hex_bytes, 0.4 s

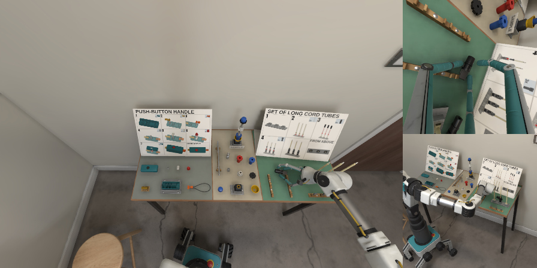R 447 991 381, -43 78 46, 19 -41 89, 41, tips 0 -26 199, 23 14 200, -23 13 199. Base. Camera 1013, -1 84 54, 100 1 0

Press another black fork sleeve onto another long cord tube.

800800800800800800D7880085880979A7C27FF84A7D17FE800800800
